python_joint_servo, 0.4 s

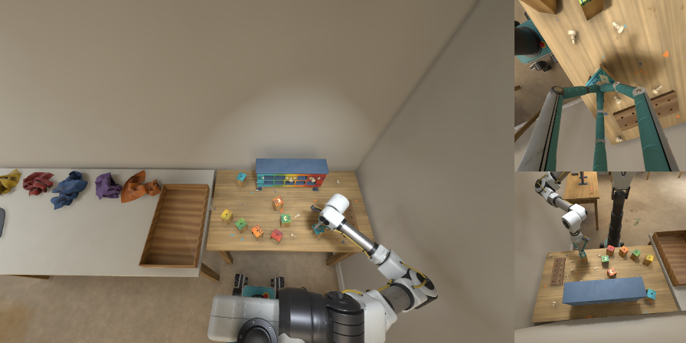R joints 25 61 -46 123 58 -90 102, 430 -319 931, 0 0 -100, 61 -79 0, 0, tips 0 -7 198, 5 2 198, -5 3 198. Torso joints 528. Base. Camera 44 -5 2040, 54 5 -84, 8 -100 -1
arm.servo_j([0.436, 1.064, -0.806, 2.142, 1.016, -1.573, 1.786])
arm.gripper.move(0.000)
arm.move_thumb(0.000, -0.007, 0.198)
arm.move_index(0.005, 0.002, 0.198)
arm.move_middle(-0.005, 0.003, 0.198)
torso.move(0.528)
base.move(0.000, 0.000, 0.000)

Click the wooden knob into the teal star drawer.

arm.servo_j([0.422, 1.052, -0.817, 2.118, 0.993, -1.551, 1.776])
arm.gripper.move(0.005)
arm.move_thumb(0.000, -0.009, 0.200)
arm.move_index(0.008, 0.004, 0.200)
arm.move_middle(-0.008, 0.004, 0.200)
